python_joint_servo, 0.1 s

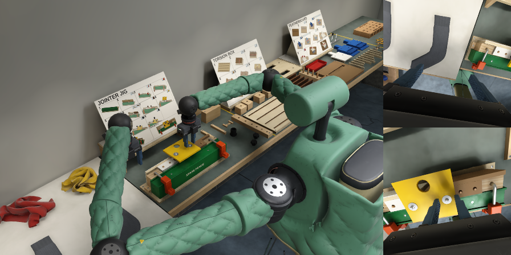R joints 89 26 -86 110 90 -94 84, 672 49 141, 0 0 -100, -1 -100 0, 35. L joints 104 77 -87 121 101 -103 45, 599 450 272, 0 0 -100, 0 -100 0, 110. Torso joints 632. Base. Camera -410 1044 1264, 60 -56 -58, -70 -72 -3
right.servo_j([1.545, 0.454, -1.495, 1.920, 1.563, -1.635, 1.474])
right.gripper.move(0.035)
left.servo_j([1.812, 1.352, -1.513, 2.112, 1.763, -1.791, 0.784])
left.gripper.move(0.110)
torso.move(0.632)
base.move(0.000, 0.000, 0.000)

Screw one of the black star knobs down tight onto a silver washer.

right.servo_j([1.557, 0.467, -1.481, 1.934, 1.582, -1.650, 1.415])
right.gripper.move(0.047)
